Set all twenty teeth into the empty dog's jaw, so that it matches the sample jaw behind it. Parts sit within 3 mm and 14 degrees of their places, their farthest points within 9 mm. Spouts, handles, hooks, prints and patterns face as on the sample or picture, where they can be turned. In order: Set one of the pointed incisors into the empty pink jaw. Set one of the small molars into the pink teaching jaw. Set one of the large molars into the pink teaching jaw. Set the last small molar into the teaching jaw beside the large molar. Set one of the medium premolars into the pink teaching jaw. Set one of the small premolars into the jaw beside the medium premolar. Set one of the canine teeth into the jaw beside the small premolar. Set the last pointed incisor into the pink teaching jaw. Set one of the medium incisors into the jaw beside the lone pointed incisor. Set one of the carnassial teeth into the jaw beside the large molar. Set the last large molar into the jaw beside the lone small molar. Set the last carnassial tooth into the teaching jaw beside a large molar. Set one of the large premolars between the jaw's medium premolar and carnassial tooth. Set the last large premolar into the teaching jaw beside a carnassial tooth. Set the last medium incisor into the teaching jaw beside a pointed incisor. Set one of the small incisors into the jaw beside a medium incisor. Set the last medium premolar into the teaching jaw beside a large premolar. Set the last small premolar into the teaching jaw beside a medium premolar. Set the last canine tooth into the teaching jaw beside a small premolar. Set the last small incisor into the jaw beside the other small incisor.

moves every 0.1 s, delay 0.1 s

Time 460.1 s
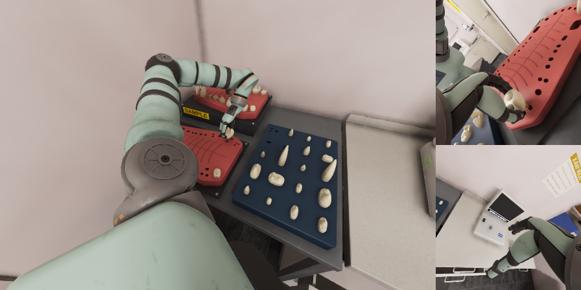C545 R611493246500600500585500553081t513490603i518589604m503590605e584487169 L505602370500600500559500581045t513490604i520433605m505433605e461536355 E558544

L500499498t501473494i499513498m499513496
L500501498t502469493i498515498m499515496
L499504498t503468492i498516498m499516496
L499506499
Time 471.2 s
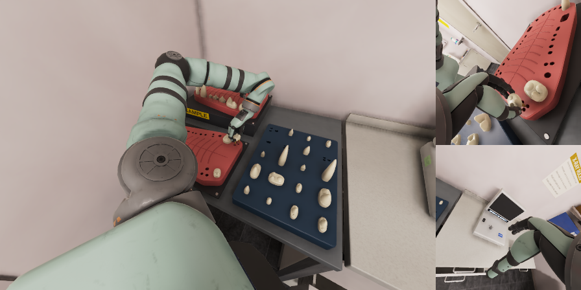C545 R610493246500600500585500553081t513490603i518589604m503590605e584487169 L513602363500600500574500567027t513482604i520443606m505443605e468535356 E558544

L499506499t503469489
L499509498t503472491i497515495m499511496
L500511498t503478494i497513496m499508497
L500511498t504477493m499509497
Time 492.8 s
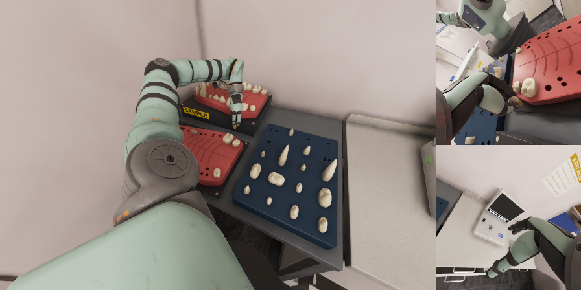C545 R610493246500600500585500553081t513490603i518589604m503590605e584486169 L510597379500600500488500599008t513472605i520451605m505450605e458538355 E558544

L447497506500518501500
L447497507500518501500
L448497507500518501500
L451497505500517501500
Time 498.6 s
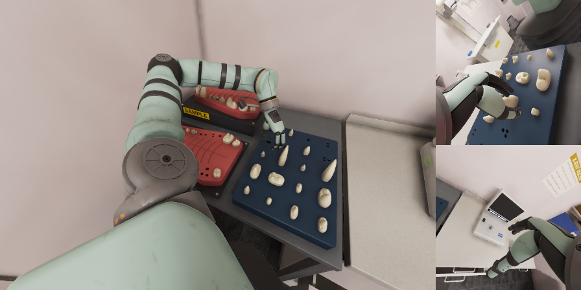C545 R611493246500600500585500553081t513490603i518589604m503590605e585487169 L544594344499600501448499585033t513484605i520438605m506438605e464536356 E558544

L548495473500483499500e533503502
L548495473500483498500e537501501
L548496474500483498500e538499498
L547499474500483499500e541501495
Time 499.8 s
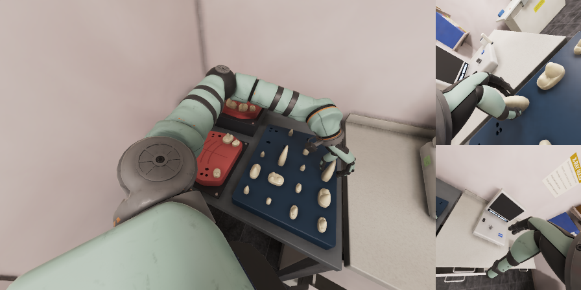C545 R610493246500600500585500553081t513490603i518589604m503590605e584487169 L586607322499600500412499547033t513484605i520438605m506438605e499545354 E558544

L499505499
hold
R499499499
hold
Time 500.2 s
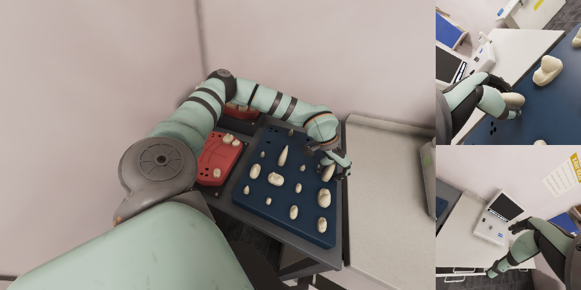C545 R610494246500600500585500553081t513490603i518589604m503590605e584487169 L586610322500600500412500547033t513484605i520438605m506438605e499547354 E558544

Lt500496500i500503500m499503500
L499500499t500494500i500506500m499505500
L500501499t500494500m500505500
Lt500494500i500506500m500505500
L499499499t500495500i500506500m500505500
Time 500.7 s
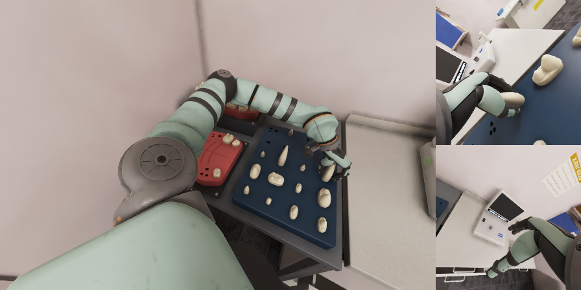C545 R610494246500600500585500553081t513490603i518589604m503590605e584487169 L587611322500600500412500547023t513478605i520443606m505442605e499547354 E558544

Lt500500499i500506500m500505500
Lt500501500i500501500m500503500
Lt501491498i499504499m500503499
L499498500t502482495i499506497m500505497
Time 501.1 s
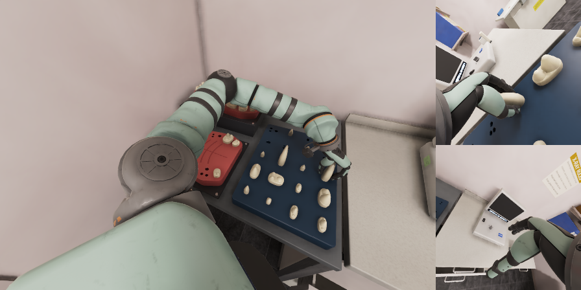C545 R610494246500600500585500553081t513490603i518589604m503590605e584487169 L586611322500600500412500547021t512479605i520446606m505446606e499547354 E558544

L499493500t502477492i499509496m500507496
L499487499t502479493i499510496m499508496
L499479499
L498472500t502481494i498511497m499510496
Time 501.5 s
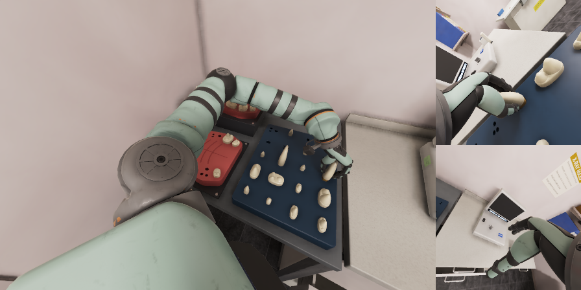C545 R610494246500600500585500553081t513490603i518589604m503590605e584487169 L586607322500600500412500547017t513475604i521446605m505445605e499546354 E558544

L493466502500502500500
L486462505500504500500
L475464512500508500500
L464470518500511500500
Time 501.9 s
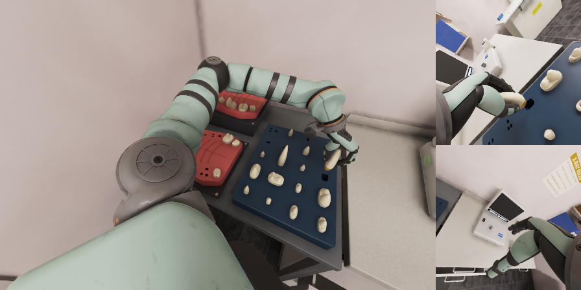C545 R610494246500600500585500553081t513490603i518589604m503590605e584487169 L582593324500600501414500551017t512476604i520447605m505446605e494539355 E558544

L456480522500513501500
L453489524500514501500
L453495524499515501500
L452500524499516501500
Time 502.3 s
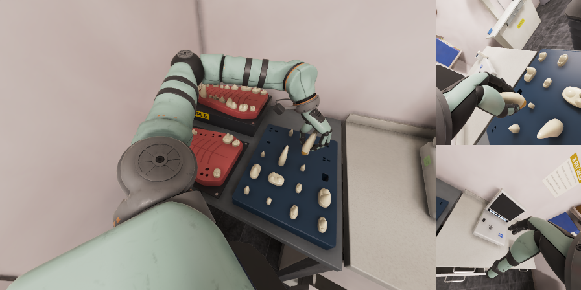C545 R610494246500600500585500553081t513490603i518589604m503590605e584487169 L563585334500600501426500567017t512476604i520447605m505446605e478535357 E558544

L452502524500515501500
L452503524500515501500
L451503524500515501500
L452503524500515501500
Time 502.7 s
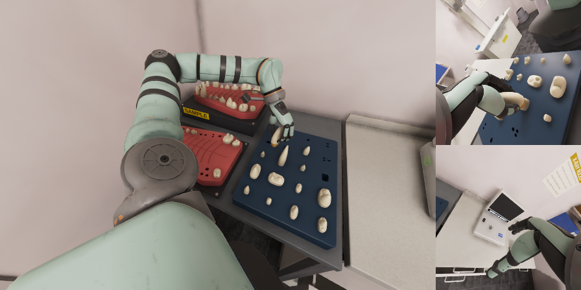C545 R611494246500600500585500553081t513490603i518589604m503590605e585487169 L542587345501600500443500582017t512476604i520447605m505446605e462534355 E558544

L452503524500515501500
L452503524501515501500
L452503524501515501500
L452503524500515501500
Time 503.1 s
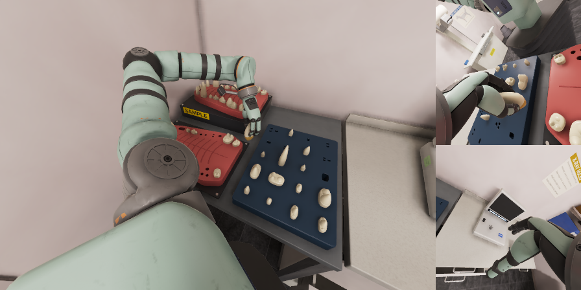C545 R611494247500600500585500553081t513490603i518589604m503590605e585487169 L521588355501600500463500593017t512476604i520447605m505446605e451531351 E558544

L452503524500515501500
L451503524501516502500
L451503524501516502500
L452503524500515501500
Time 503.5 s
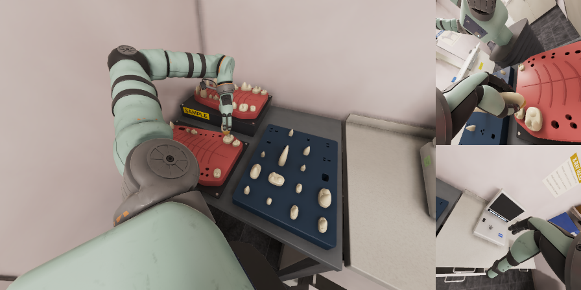C545 R611494247500600500585500553081t513490603i518589604m503590605e585487169 L500590366501600500486500599017t512476604i520447605m505446605e445529348 E558544

L452503524500515501500
L452503523501515501500
L452503523501515501500
L452504523500515502500
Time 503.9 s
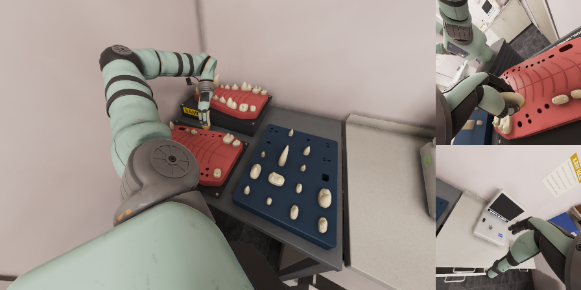C545 R611494247500600500585500553081t513490603i518589604m503590605e585487169 L480592377501600500508500600017t512476604i520447605m505446605e441528346 E558544

L454505522500514502500
L458505520501513501500
L463506517501512501500
L468506515501510501500
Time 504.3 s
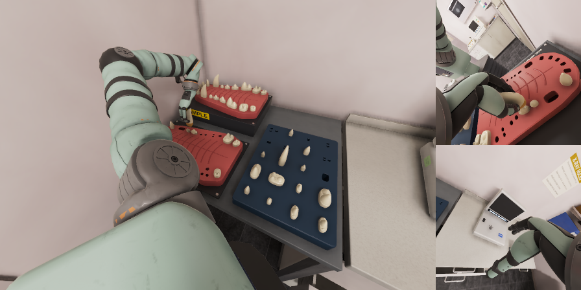C545 R611494247500600500585500553081t513490603i518589604m503590605e585487169 L461594386501600500528500596017t512476604i520447605m505446605e441529346 E558544

L475507512501508501500
L480509508501506501500t503480494m500508497
L488509504500504501500
L494508501
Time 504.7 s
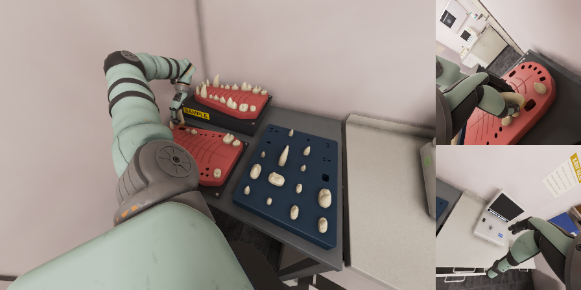C545 R611494246500600500585500553081t513490603i518589604m503590605e585487169 L451598391501600500538500593017t513476605i520447605m506446605e442531347 E558544

hold
hold
L500498499501500500500
hold
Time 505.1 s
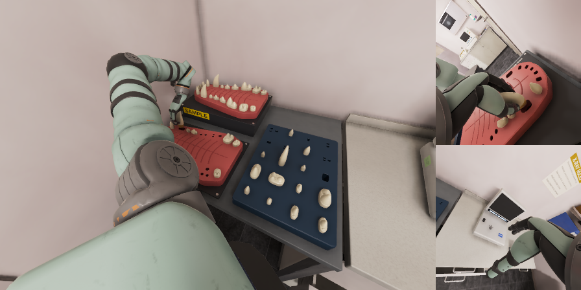C545 R611494246500600500585500553081t513490603i518589604m503590605e585487169 L450600392500600500539500592017t513476605i520446605m506446605e442532348 E558544

hold
L501500498t504477492i498513496m499510496
L502503498t505472488i497515494m499513494
L501505498t504471487i497516494
L500507498t504470487i497517494m499514494
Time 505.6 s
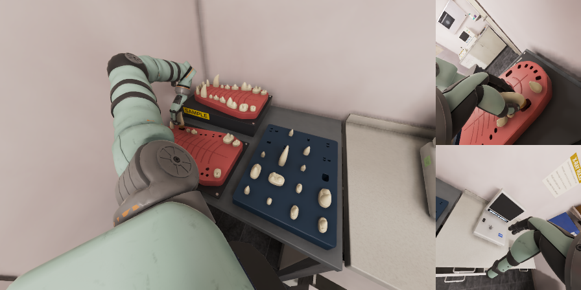C545 R611494246500600500585500553081t513490603i518589604m503590605e585487169 L451601392500600500539500592017t513475605i521447606m506446605e443532348 E558544

L499510498
L499511498
L499510499
L500510498
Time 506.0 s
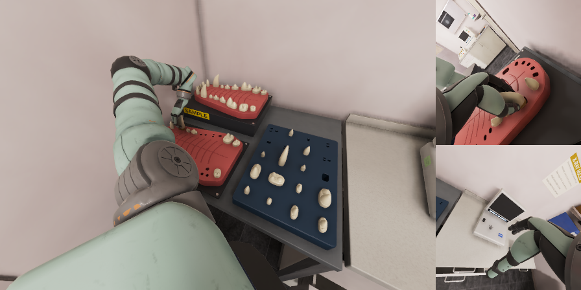C545 R611494246500600500585500553081t513490603i518589604m503590605e585487169 L450606392500600500539500592016t514475605i521447606m506446605e443534349 E558544

L500509498
L500506499
L500505499
hold
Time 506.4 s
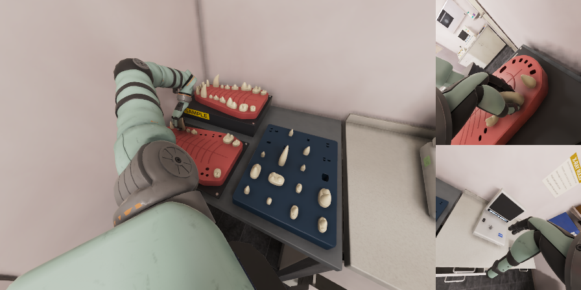C545 R611494247500600500585500553081t513490603i518589604m503590605e585487170 L450609392500600500538500592016t514475605i521447606m506446605e444536350 E558544

hold
L500503499t502476491i498512496m499510496
L500502499t500492498i499504499m500504499
L500501499t500501500i500499500m500499500
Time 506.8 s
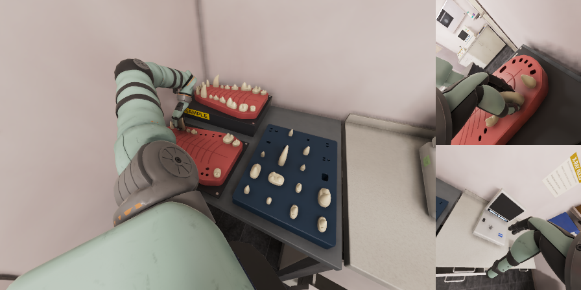C545 R611494247500600500585500553081t513490603i518589604m503590605e585487170 L450609392500600501539500592016t514476605i521447606m506447605e444536350 E558544

L500500499t500501500i500499500m500499500
L500499499t500501500i500498500m500498500
L500496499t500502500i500498500m500498500
L500491499t500505500i500494500m500494500
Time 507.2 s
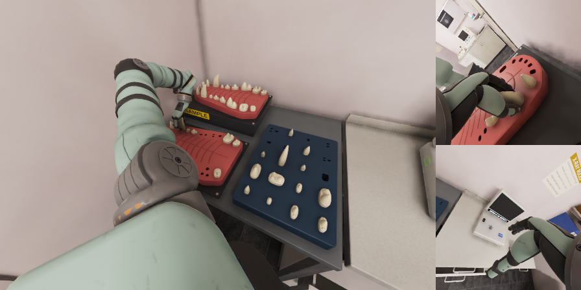C545 R611494247500600500585500553081t513490603i518589604m503590605e585487170 L450609392500600500539500592021t514478605i521445606m506445605e444536350 E558544

L499485498t500507500i499493500m500492500
L500478498t499505499m500494500
L501472498t499502499i499498499m500498500
L505468496500498500500
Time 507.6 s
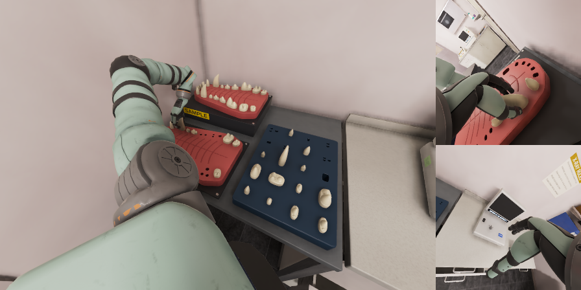C545 R611494246500600500585500553081t513490603i518589604m503590605e585487169 L451604392500600500539500592033t514484605i520438606m506437605e443533348 E558544

L513467494500496500500
L529477489500491500500
L543489484500485500500
L550496482499483500500
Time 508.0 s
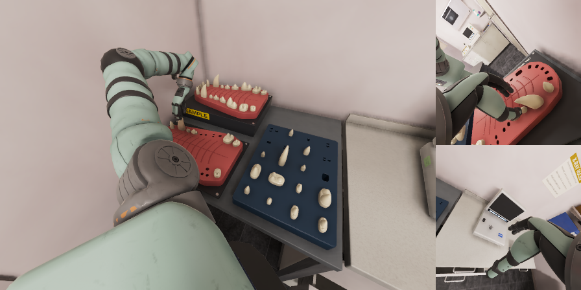C545 R611493246500600500585500553081t513490603i518589604m503590605e585487169 L458592390500600501532499595033t513483604i520438605m506438605e441529346 E558544

L551499482499483500500
L551501481500483499500
L550502481500483499500
L550502481500483499500
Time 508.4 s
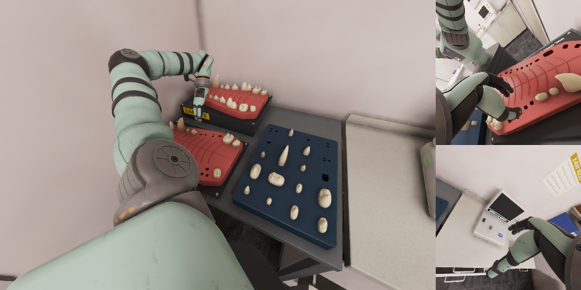C545 R611494247500600500585500553081t513490603i518589604m503590605e585487169 L480591382499600501507500600033t513483604i520438605m506438605e444531348 E558544

L551502481500483499500
L551503481500483499500
L551503481500483499500
L551503481500483499500e516508507
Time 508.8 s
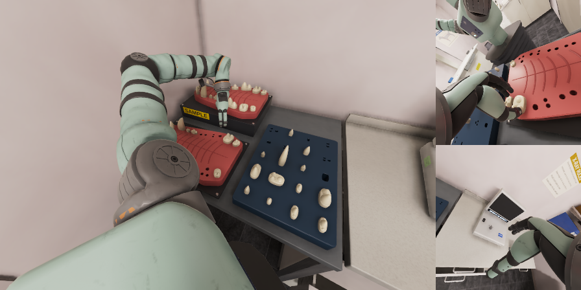C545 R611494246500600500585500553081t513490603i518589604m503590605e585487169 L502593375499600501482499598033t513483604i520438605m506438605e449534351 E558544

L551503481500482498500e517508507
L551502481500482498500e518510507
L551502481499483499500e522510507
L551503481500483499500
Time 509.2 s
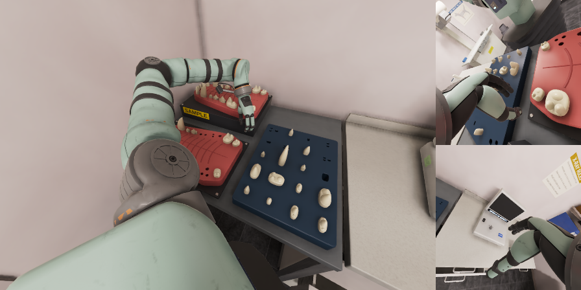C545 R611493246500600500585500553081t513490603i518589604m503590605e585487169 L524594368499600501457499590033t513483604i520438605m506438605e456538354 E558544

L551503482500483499500
L551502481500483498500
L551503481500482498500
L551504481500482499500
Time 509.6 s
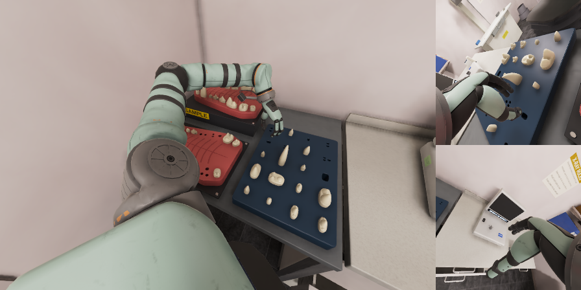C545 R611493246500600500585500553081t513490603i518589604m503590605e584487169 L547596360499600500436499577033t513483604i520438605m506438605e467542357 E558544

L550505482500483499500
L548506482500484499500
L544508483501486499500
L535512486501488499500
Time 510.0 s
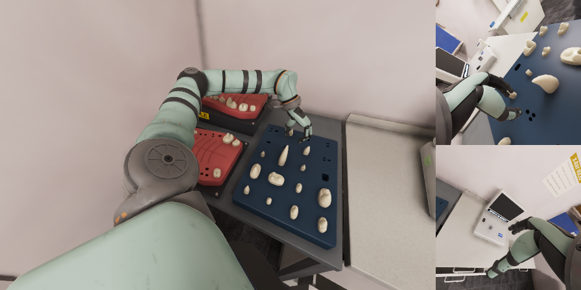C545 R610493246500600500585500553081t513490603i518589604m503590605e584487169 L568598353499600499419499559033t513483604i520438605m506438605e480546357 E558544

L526516490500491499500
L514519494500495499500
L504521497
L499516499
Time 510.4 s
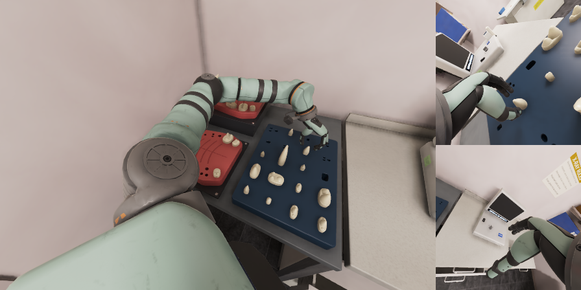C545 R610493246500600500585500553081t513490603i518589604m503590605e584487169 L580605350499600500412499547033t513483604i520438605m506438605e489551356 E558544

L499511499
L499505499
hold
hold
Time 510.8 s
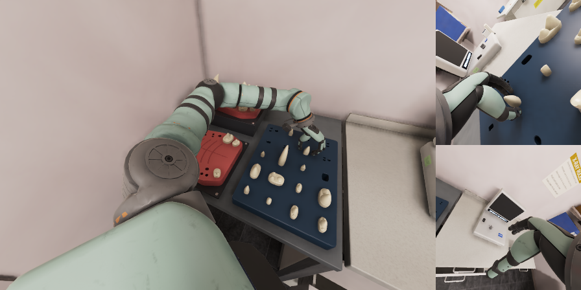C545 R610493246500600500585500553081t513490603i518589604m503590605e584487169 L580611349499600500412499547033t513483604i520438605m506438605e490554356 E558544

hold
L500500499t500498500i500502500m500502500
L500501499t500496500i500504500m500505500
hold
L499499499t500497500i500504500m500505500
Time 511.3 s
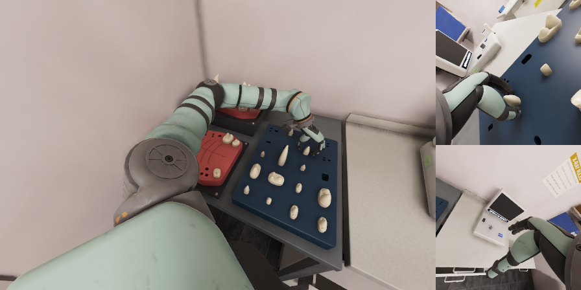C545 R610493246500600500585500553081t513490603i518589604m503590605e584487169 L581612350499600500412499547030t513482604i520440605m506439605e490554356 E558544

Lt500497500i500504500m500505500
Lm500505500
Lt500497500i500504500m500505500
Li500504500m500505500
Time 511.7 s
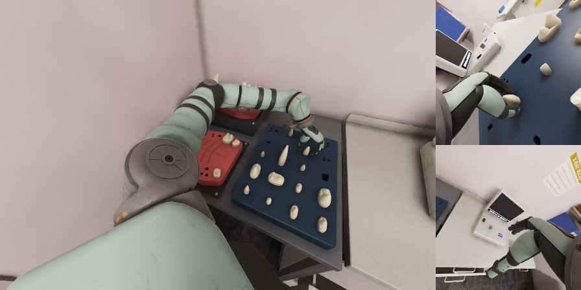C545 R610493246500600500585500553081t513490603i518589604m503590605e584487169 L580612350499600500412499547021t513479604i520445605m506446605e490554356 E558544

Lt500497500m500505500
L499497499t500501500i500504500m499500500
L499493499i500501500m500501499
L499487499t500496500m500503499
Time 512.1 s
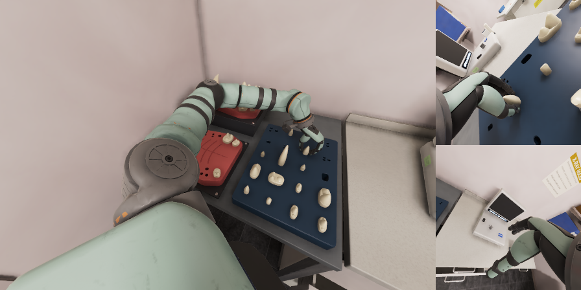C545 R610493246500600500585500553081t513490603i518589604m503590605e584487169 L580612350499600500412499547017t513478604i520448605m506449606e490554356 E558544

L498479499t500491498i499502499m500505498
L496473499500501499500
L485472501500506500500t500492498i500503499
L472473503500512500500m499505498
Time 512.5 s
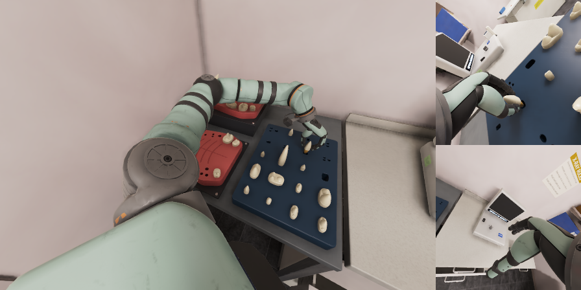C545 R610493246500600500585500553081t513490603i518589604m503590605e584487169 L580604350500600500412500548015t513477604i520448605m506450605e488550357 E558544

L462480505500516500500t500492498i500504499
L457487506500518500500t500491498m500506498
L456492506500519501500t500489498i499505499m500506498
L455495506500519501500
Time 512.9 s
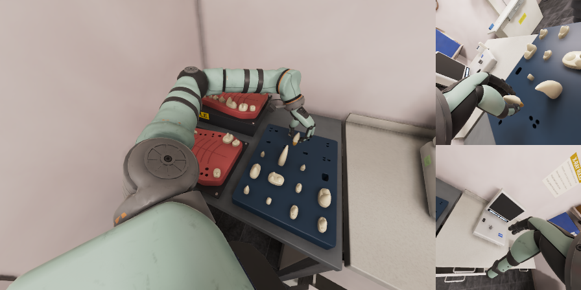C545 R610493246500600500585500553081t513490603i518589604m503590605e584487169 L565595352501600501425500566015t513476604i520449605m505450605e477545358 E558544

L456497505499519501500
L456498505499519501500t500490497
L456499505500519501500
L456499505500519501500
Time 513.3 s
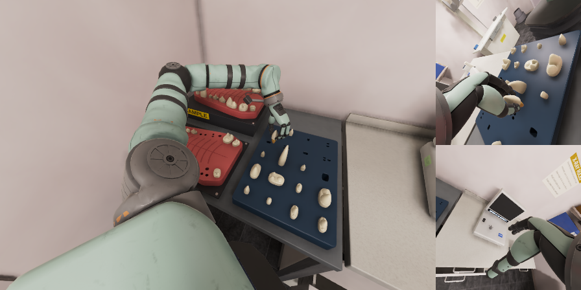C545 R611493246500600500585500553081t513490603i518589604m503590605e584487169 L546594354500600500446500584014t513476605i520449605m505450606e466541357 E558544

L455499505500519501500
L455499506500519501500
L456499506500520501500
L456500505500520501500
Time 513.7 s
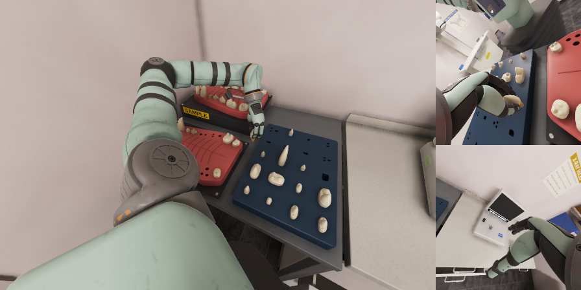C545 R611493246500600500585500553081t513490603i518589604m503590605e585487169 L526594357501600500472500596014t513476604i520449605m505450605e456537354 E558544

L456500505500519501500
L456499505500519501500
L455499505500519501500
L455499505500519501500
